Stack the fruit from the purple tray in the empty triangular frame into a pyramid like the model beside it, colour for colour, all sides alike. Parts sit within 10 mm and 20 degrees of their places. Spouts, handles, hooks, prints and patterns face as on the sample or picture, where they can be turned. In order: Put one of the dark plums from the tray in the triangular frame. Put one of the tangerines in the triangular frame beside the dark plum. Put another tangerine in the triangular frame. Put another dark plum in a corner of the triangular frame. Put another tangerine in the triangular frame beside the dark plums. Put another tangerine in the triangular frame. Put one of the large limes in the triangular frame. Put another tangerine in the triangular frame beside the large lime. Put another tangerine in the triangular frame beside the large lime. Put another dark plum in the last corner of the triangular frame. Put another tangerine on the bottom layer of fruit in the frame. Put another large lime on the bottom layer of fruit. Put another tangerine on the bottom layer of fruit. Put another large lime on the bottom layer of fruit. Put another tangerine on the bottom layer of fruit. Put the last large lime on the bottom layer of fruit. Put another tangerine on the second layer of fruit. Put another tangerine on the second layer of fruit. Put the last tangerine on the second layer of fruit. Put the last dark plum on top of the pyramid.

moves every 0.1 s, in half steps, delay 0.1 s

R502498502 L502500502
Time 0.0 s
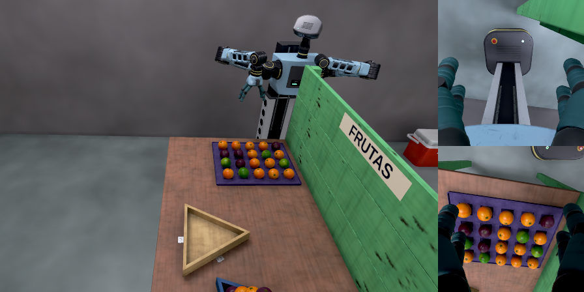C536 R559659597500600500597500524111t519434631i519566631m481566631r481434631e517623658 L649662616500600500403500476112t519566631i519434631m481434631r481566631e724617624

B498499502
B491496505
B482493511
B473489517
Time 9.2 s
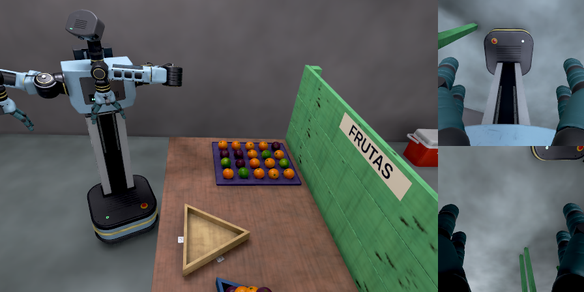C536 R307659472500600500587500549111t519434631i519566631m481566631r481434631e249623523 L389662515500600500413500451112t519566631i519434631m481434631r481566631e459617544

B561495518
B563495519
B564495519
B564495519
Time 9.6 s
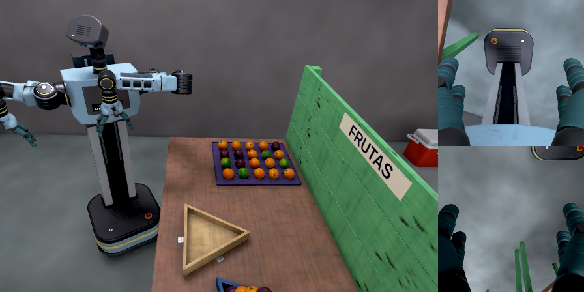C536 R323659448500600500585500553111t519434631i519566631m481566631r481434631e264623493 L402662495500600500415500447112t519566631i519434631m481434631r481566631e472617525

B565495519
B565495519
B564495519
B563495519
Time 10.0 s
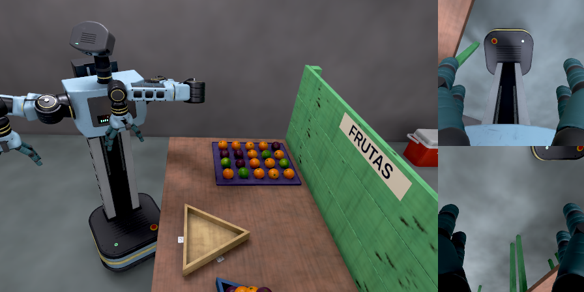C536 R342659421500600500582500558111t519434631i519566631m481566631r481434631e281623463 L419662472500600500419500442112t519566631i519434631m481434631r481566631e487617507

B562495519
B560496518
B557496517
B555496516
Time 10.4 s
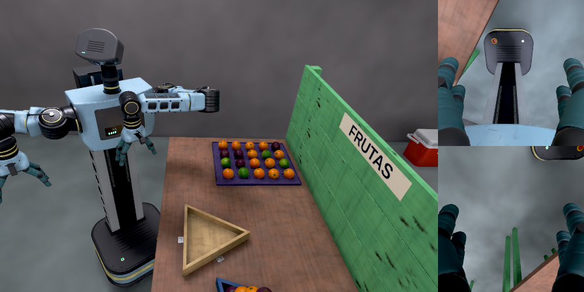C536 R362659397500600500578500562111t519434631i519566631m481566631r481434631e299623435 L436662452500600500422500438112t519566631i519434631m481434631r481566631e502617491

B552496516
B548496514
B544496513
B540497512
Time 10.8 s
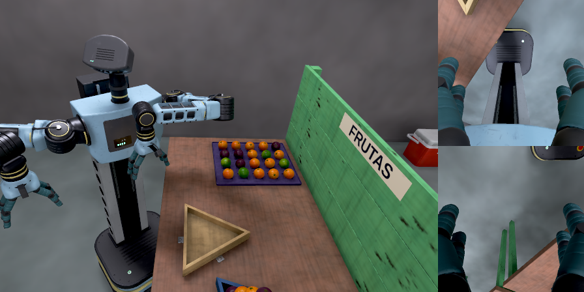C536 R379659378500600500575500566111t519434631i519566631m481566631r481434631e314623414 L451662436500600500425500434112t519566631i519434631m481434631r481566631e514617478

B535497511
B530497509
B525498508
B521499506
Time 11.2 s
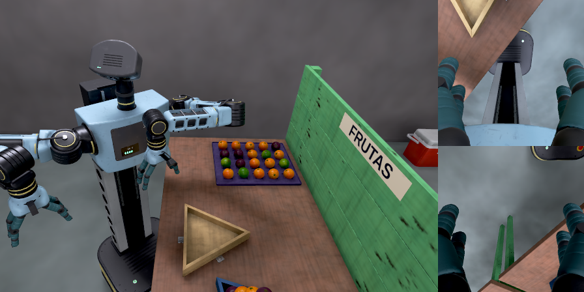C536 R391659367500600500574500568111t519434631i519566631m481566631r481434631e324623401 L460662427500600500427500432112t519566631i519434631m481434631r481566631e523617470

B515499504
B510499503
hold
hold
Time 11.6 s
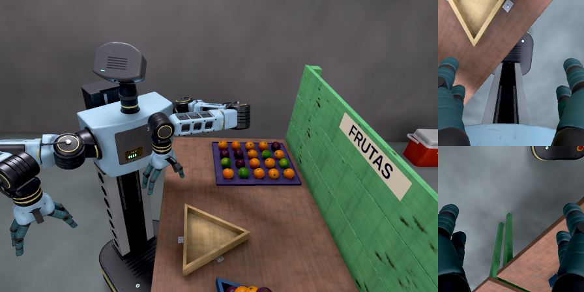C536 R395659363500600500573500568111t519434631i519566631m481566631r481434631e328623396 L464662424500600500427500431112t519566631i519434631m481434631r481566631e526617467

hold
hold
hold
hold
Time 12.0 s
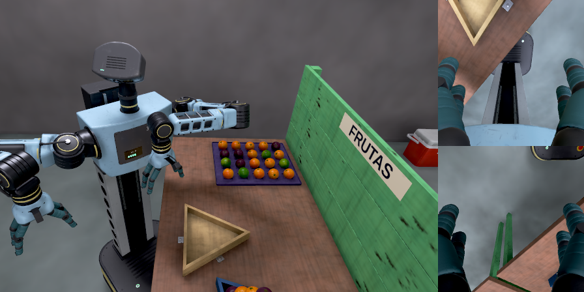C536 R394659363500600500573500568111t519434631i519566631m481566631r481434631e328623396 L464662424500600500427500431112t519566631i519434631m481434631r481566631e526617467

hold
hold
hold
R500492504e500494498 L500492504e500494500
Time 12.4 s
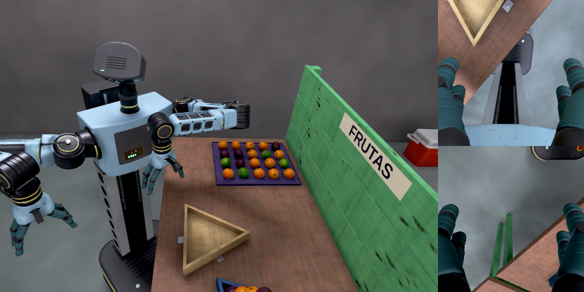C536 R394659363500600500573500568111t519434631i519566631m481566631r481434631e328623396 L464662424500600500427500431112t519566631i519434631m481434631r481566631e526617467

R500478502e500480498 L502478502e500480500
R502460502e500462498 L502460502e500462500
R502444502e502452496 L500444502e498450500
R500438504e503452494 L500440504e498446500
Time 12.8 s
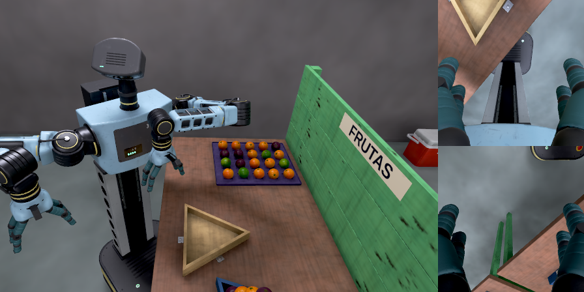C536 R395652363500600500573500568111t519434631i519566631m481566631r481434631e328617396 L464655424500600500427500431112t519566631i519434631m481434631r481566631e526612468

R500440504e502452496 L500440504e498446500
R500448504e500452498 L500450504e500450498
R500450504e500448500 L500450502e500450498
R500454504e500446502 L500454502e500450498
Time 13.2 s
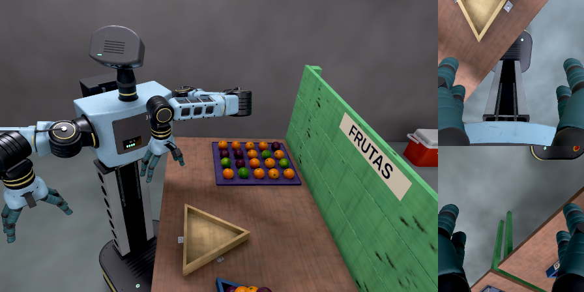C536 R394643363500600500573500568111t519434631i519566631m481566631r481434631e328609395 L464646424500600500427500431112t519566631i519434631m481434631r481566631e526602468

R502464504e500450504 L500464504e500458498
R502480504
hold
hold
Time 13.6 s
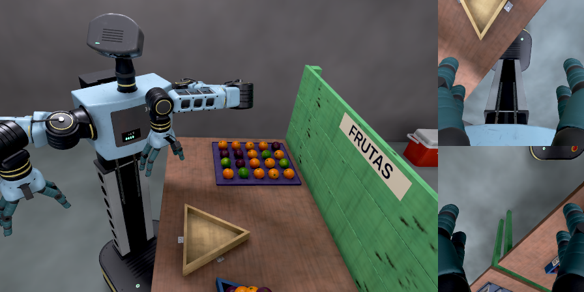C536 R395639363500600500573500568111t519434631i519566631m481566631r481434631e328602396 L464642424500600500427500431112t519566631i519434631m481434631r481566631e526597467

hold
hold
hold
R510500499500490500500 L521504516500496500500t500492500i500508500m500508500r500491500
R520504496500478500500 L546510528500492500500t500488500i500512500m500512500r500488500
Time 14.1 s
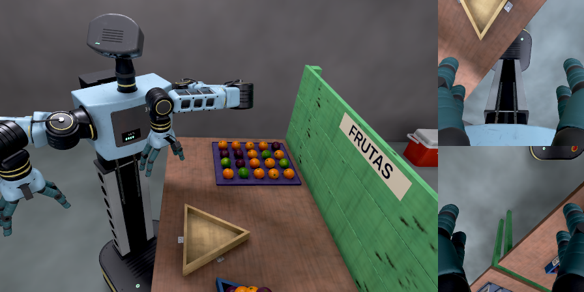C536 R395639363500600500573500569111t519434631i519566631m481566631r481434631e328603395 L464642424500600500427500431112t519566631i519434631m481434631r481566631e526597468

R531506493500470500500 L578518546500486500500t500489500i500512500m500512500r500489500
R533506493500468500500 L599522556500484500500t500489500i500511500m500511500r500489500
R533504495498468500500 L610526565500482500500t500489500i500511500m500511500r500489500
R531506495498468500500 L612528571500480500500t500489500i500511500m500511500r500489500
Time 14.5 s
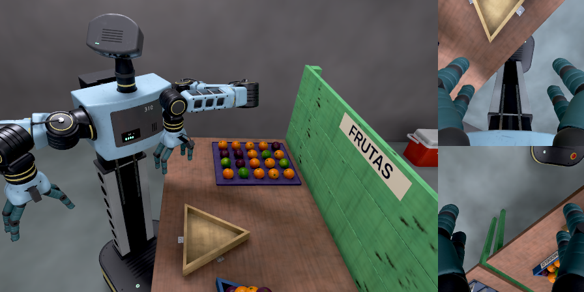C536 R400640361500600501557499582111t519434631i519566631m481566631r481434631e332606388 L480646433499600500434499425082t519548631i519450631m481450631r481550631e537602484

R529506495498468500500 L612528573500480498500t500489500i500511500m500511500r500489500
R529506493500468500500 L611528575502480498500t500490500i500511500m500511500r500489500
R531506493500470500500 L611528575502480498500t500497500i500505500m500505500r500494500e509530637
R531506493500470500500 L609528577502480498500t500487498i500520497m500520497r500480497e497528640
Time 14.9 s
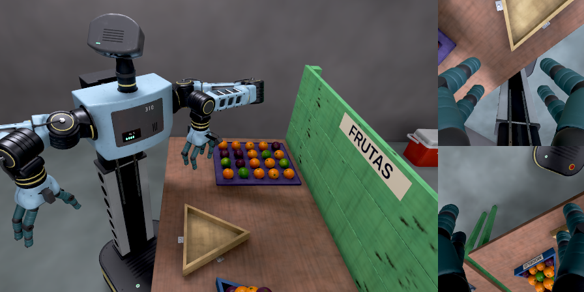C536 R406642360500600501540499592111t519434631i519566631m481566631r481434631e336610381 L500651445499600499444499417058t519537631i519462631m481462631r481538631e542609509

R531506493498468500500 L607528580502480498500t500496499i500505499m500505499r500495499e483526637
R529506493498468500500 L607528584502478498500t500488497i500518496m500518496r500482496e471528634
R529506493498468500500 L604528586500478498500t500505501i500494501m500494501r500506501
R531506493500470500500 L602528588500478498500
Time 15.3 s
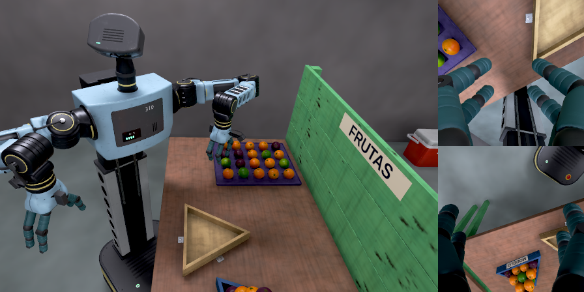C536 R411643358500600500524500597111t519434631i519566631m481566631r481434631e342614375 L517656458499600500454499411036t519527629i519475629m481475629r481525629e537614533

R531506493500468500500 L598530592500480498500
R531506493500468500500 L595530595502480498500
R529506491498468500500 L593530599502478498500
R529508493498470498500 L589528601502478498500e439510573
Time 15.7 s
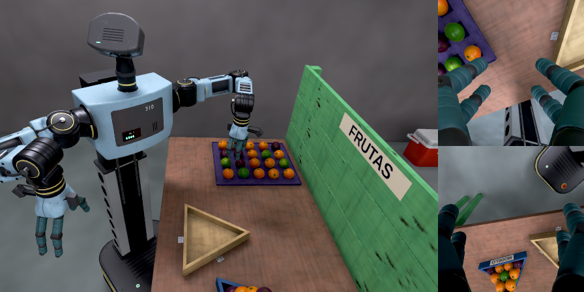C536 R416644356500600501504499600111t519434631i519566631m481566631r481434631e348619370 L534661473499600499466499406053t519535631i519466631m481466631r481534631e526616551

R529508493500470498500 L585530604500478498500e440510565
R529506493500468500500 L582530606500478498500e443508555
R529506491500468500500 L580528610500478498500e446504545
R529506491498468500500e530508485 L576528612502480498500e452504540
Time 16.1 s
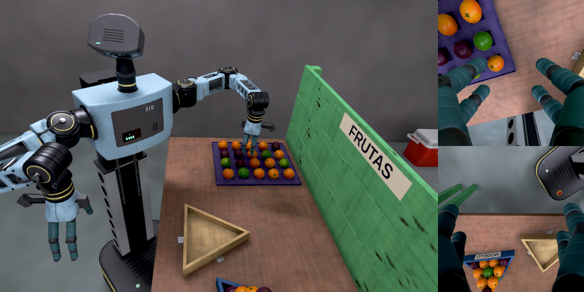C536 R422645355500600501485499599111t519434631i519566631m481566631r481434631e355624366 L549667492499600499479499402053t519535631i519466631m481465631r481534631e515618562

R529508491498468500500e527504487 L574530613502480498500e459504532
R529506491498468500500e527502487 L572530615502478498500e464502525
R529506493500470500500e529508487 L570530615500478498500e468502517
R525506492500472500500e527504488 L565528617500480498500e477500514
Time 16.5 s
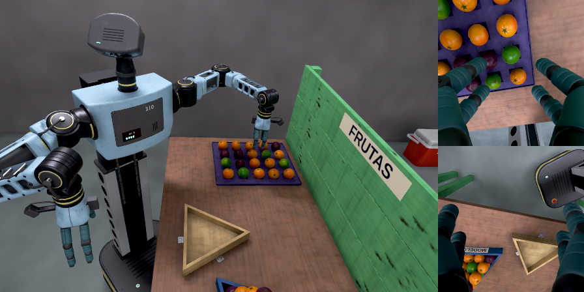C536 R428647353500600500463500593111t519434631i519566631m481566631r481434631e360624364 L564673514499600499493499400053t519535631i519465631m481465631r481534631e508618566

R516504496 L564526612500480498500e485498509
L558526608502480498500e494500501
R500500500498498498500 L546520589502484496500e496502502
L532514567502488496500
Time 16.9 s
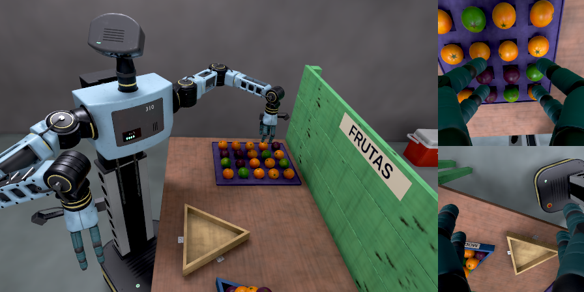C536 R431647352500600500456500590111t519434631i519566631m481566631r481434631e362625363 L574678533499600499505499400053t519535631i519465631m481465631r481534631e506618568

L519508538
hold
L502500504
hold
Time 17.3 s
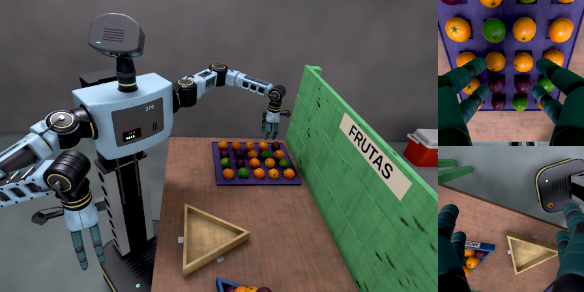C536 R430647352500600500456500590111t519434631i519566631m481566631r481434631e362625363 L577679538500600500508500400053t519535631i519465631m481465631r481534631e507619567

hold
L498498502500500500500
hold
R496498502
R494498501
hold
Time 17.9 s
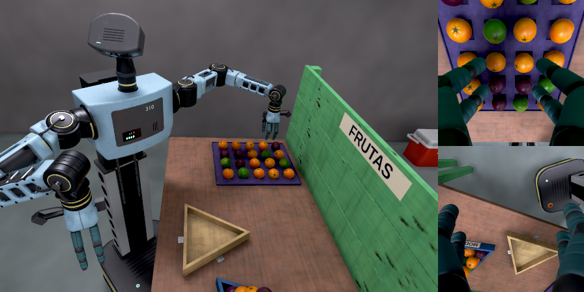C536 R430647352500600500456500590111t519434631i519566631m481566631r481434631e362625363 L577679538500600500508500400053t519535631i519465631m481465631r481534631e507618567

hold
hold
L478510504
L453524510
L424542519
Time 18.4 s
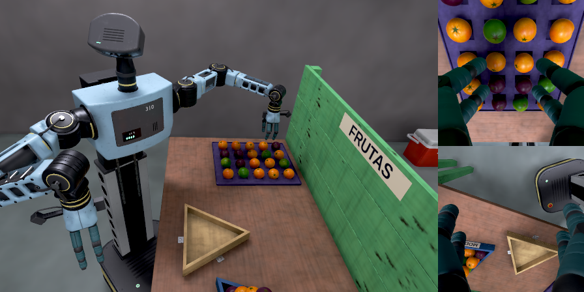C536 R430647352500600500456500590111t519434631i519566631m481566631r481434631e361624363 L575680538500600500508500400053t519535631i519465631m481465631r481534631e504618569

L405556525500498500500e423500533
L395566526e417500530
L393572526500498502500e417500524
L401578523e428498517
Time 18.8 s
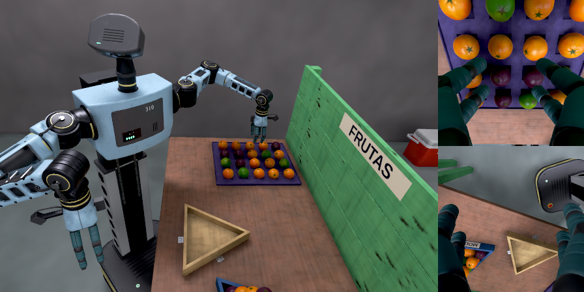C536 R430647352500600500456500590111t519434631i519566631m481566631r481434631e362625363 L559690542501600500508500400053t519535631i519465631m481465631r481534631e489618574

Re502502500 L416582520e443500511
L442574515e467506505
L469560509
L487536505
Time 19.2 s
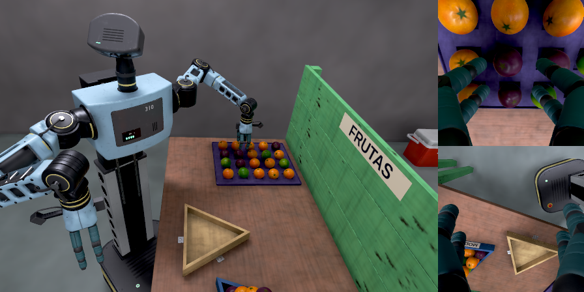C536 R430647352500600500456500590111t519434631i519566631m481566631r481434631e362625363 L545705545500600500509500400053t519535631i519465631m481465631r481534631e483619575

L496516502
hold
hold
hold
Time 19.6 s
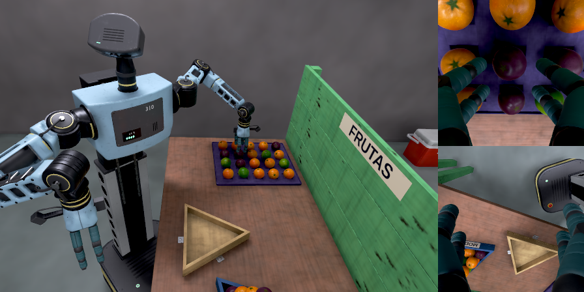C536 R430647352500600500456500590111t519434631i519566631m481566631r481434631e362625363 L545708546500600500509500400053t519535631i519465631m481465631r481534631e483619575

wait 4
L498514504
L495528506498498500500t500496500i500504500m500504500r500496500
L495540506t500496499i500506499m500506499r500494499
L498542502t500496500i500503500m500503500r500497500
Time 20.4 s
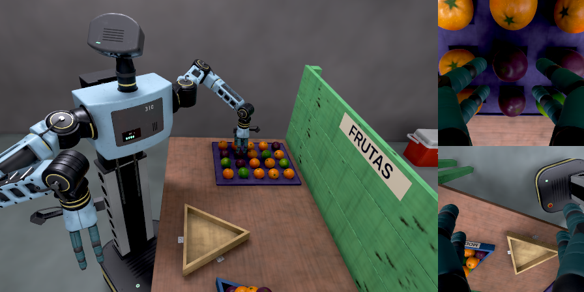C536 R430647352500600500456500590111t519434631i519566631m481566631r481434631e362625363 L545712546500600500510500400048t519532631i519468631m481468631r481532631e484620575

L498538500t500497499i500505499m500505499r500495499
L498530500t500499500i500499500m500499500r500501500e512510497
Li500499500m500499500r500501500e504510498
L498506502
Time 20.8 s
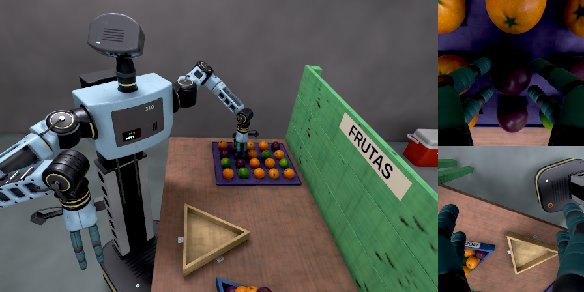C536 R430647352500600500456500590111t519434631i519566631m481566631r481434631e362625363 L545718546500600499510500400044t519530631i519470631m481470631r481530631e487621574

hold
Lt500495500i500505500m500505500r500495500
hold
Lt500495500
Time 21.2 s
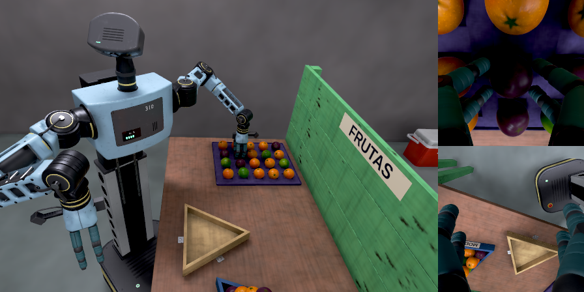C536 R430647352500600500456500590111t519434631i519566631m481566631r481434631e362625363 L545718546500600499510499400040t519528631i519471631m481471631r481529631e487622574

Lt500501500i500505500m500499500r500501500
Lt500498499i500504499m500505499r500496499
Lt500494499i500509498m500510498r500490498
L498496500t500495499i500505499m500507499r500492499
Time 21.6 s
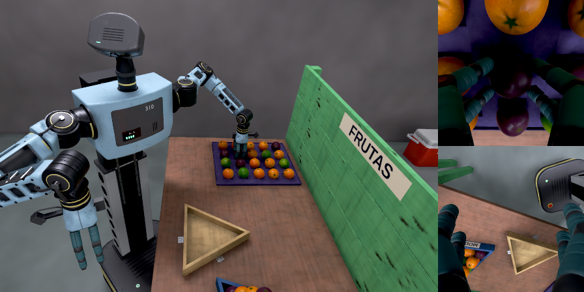C536 R430647352500600500456500590111t519434631i519566631m481566631r481434631e362625363 L545718546500600499510499400036t519527631i519474631m481473631r481527631e486622574

L498476500i500505499
L498452498m500506499
L496424482i500506499e473484506
L492410459t500496499m500507498r500493498
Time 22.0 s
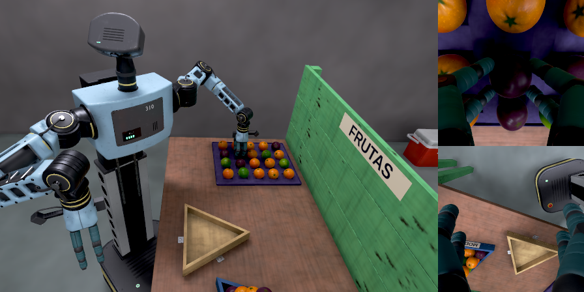C536 R430647352500600500456500590111t519434631i519566631m481566631r481434631e362625363 L545713546500600499510499400035t519525631i519474631m481473631r481526631e484619575

L485416426496502500500i500507498m500508498r500492498
L481434404494504499500t500495499i500508498m500509498r500491498e508494499
L477456385492506501500e526504496
L475472377492506501500e545510492
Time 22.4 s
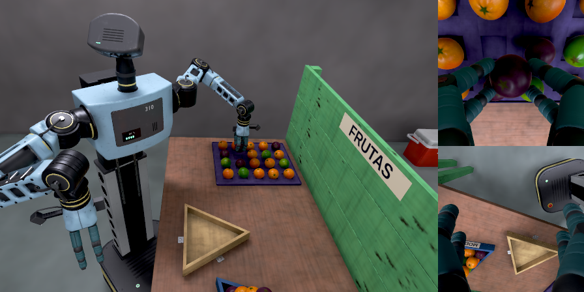C536 R430647352500600500456500590111t519434631i519566631m481566631r481434631e362625363 L542699533501600498508497400034t519525630i519475631m481474631r481526631e484618575

L474484375492504501500e559510488
L474490375490504501500e566514484
L472494375490506499500e574516477
L470496375490506499500
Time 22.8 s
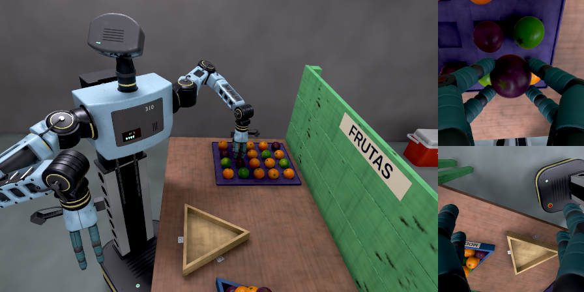C536 R430647352500600500456500590111t519434631i519566631m481566631r481434631e362625363 L538696510500600493505493400033t519525630i519475631m481474631r481525631e495620572

L468496374490506499500
L465498376490506501500
L465498376488506501500
L463498378488506501500
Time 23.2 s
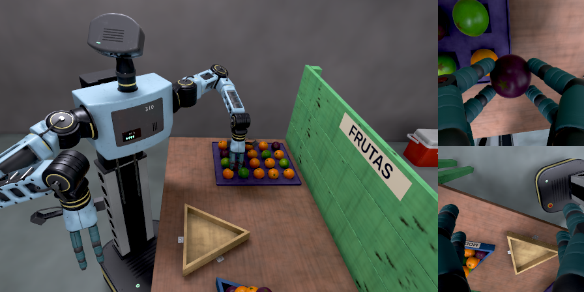C536 R430647352500600500456500590111t519434631i519566631m481566631r481434631e362625363 L533696488500599488502488401033t519525630i519475631m481474631r481525631e513621563

L461496378488504499500
L457496377490504499500
L457496377490506499500
L455498377488506499500e580490381
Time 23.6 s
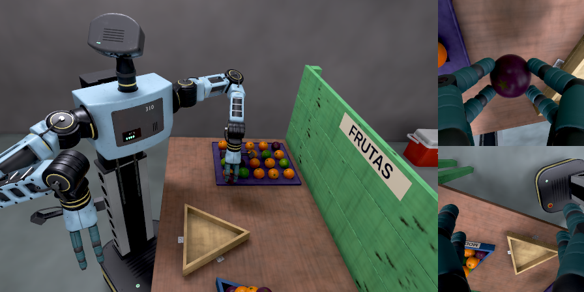C536 R430647352500600500456500590111t519434631i519566631m481566631r481434631e362625363 L526695466500598482499482402033t519525630i519475631m481474631r481525631e530620547

L453498379488506499500
L453496381488504499500
L451496381490504499500
L449496381490506499500
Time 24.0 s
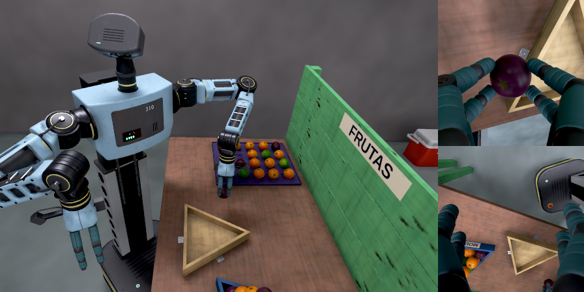C536 R430647352500600500456500590111t519434631i519566631m481566631r481434631e362625363 L517695441500597476495476403033t519525630i519475631m481474631r481525631e540619524

L447498381488506499500
L445498382488506499500
L443498384488504499500e496504377
L442500386490504499500
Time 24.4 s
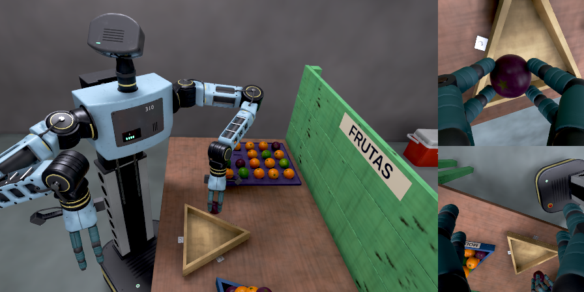C536 R430647352500600500456500590111t519434631i519566631m481566631r481434631e362625363 L508695420499596471492471405033t519525630i519475631m481474631r481525631e542620501

L443506384490504499500
L442514386490504499500
L448526395
L454538409494502499500
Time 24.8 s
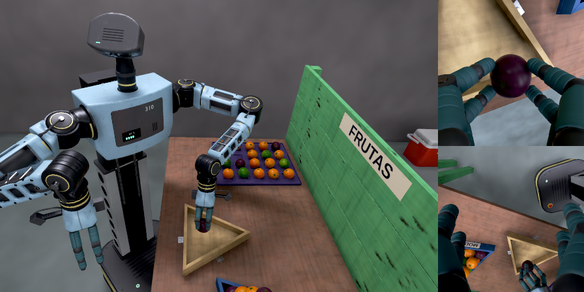C536 R430647352500600500456500590111t519434631i519566631m481566631r481434631e361625363 L499697402499595467489468406033t519525630i519475631m481474631r481525631e537623480

L469548441
L485546470e475524462
L495532491
hold
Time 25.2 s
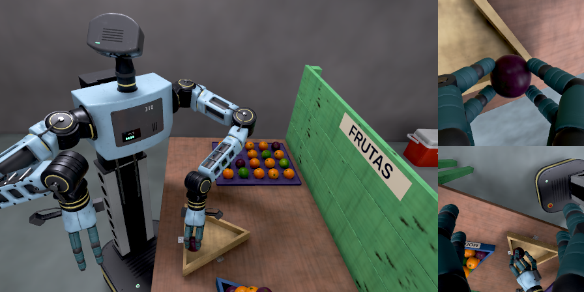C536 R430647352500600500456500590111t519434631i519566631m481566631r481434631e361625363 L493705392499594466489466406033t519525630i519475631m481474631r481525631e532628472

hold
hold
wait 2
L502498504
hold
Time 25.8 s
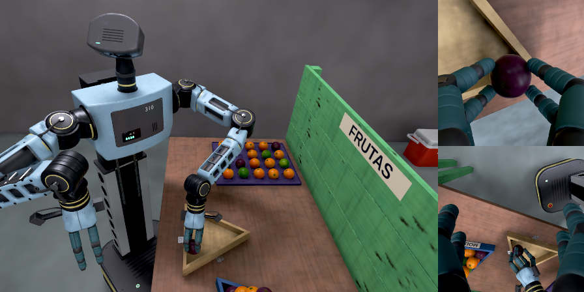C536 R430647352500600500456500590111t519434631i519566631m481566631r481434631e361625363 L493706392499594466489466407033t519525630i519475631m481474631r481525631e532628472

L502498504
hold
hold
L504516504
L508532505
